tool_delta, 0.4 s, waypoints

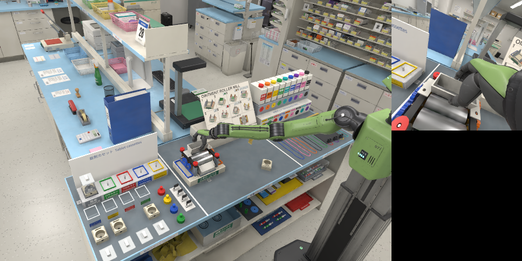R 67 1036 1293, -29 96 0, -53 -16 83, 41, tips 15 18 124, 23 75 125, 6 74 125, -10 43 55. Base. Camera 1209, 3 58 81, 100 -5 0

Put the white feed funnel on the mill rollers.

R499499504500500500485t501517497i499491499m500492498r500500500 B499500500
